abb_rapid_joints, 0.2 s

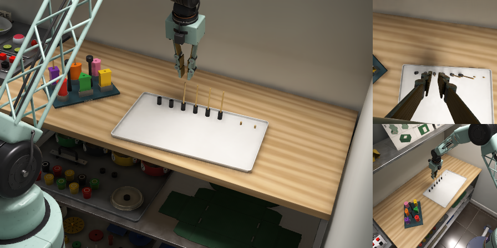R joints 8 39 96 3 34 -10, 896 -107 1026, 20 0 -98, 1 -100 0, 22. Torso joints 151. Base. Camera -691 -732 1987, 76 29 -57, 40 -91 7
MoveAbsJ [7.7,38.8,96.1,3.1,33.9,-10.5], vmax, fine, tool0;
g_MoveTo 22.0;
Set_torso [151.3];
Set_base [0.0,0.0,0.0];

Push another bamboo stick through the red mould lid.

MoveAbsJ [7.7,39.9,96.8,3.1,32.2,-10.6], vmax, fine, tool0;
Set_base [0.0,0.1,0.0];
